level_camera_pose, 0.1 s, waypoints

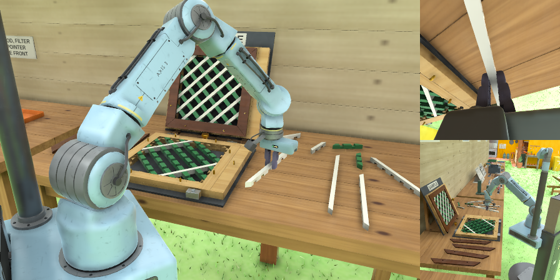R 181 451 932, 1 100 1, 81 -1 -58, 11. Base. Camera 524, 0 37 93, 100 0 0
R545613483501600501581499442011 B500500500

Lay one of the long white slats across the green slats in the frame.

R517613492501600500567499426000
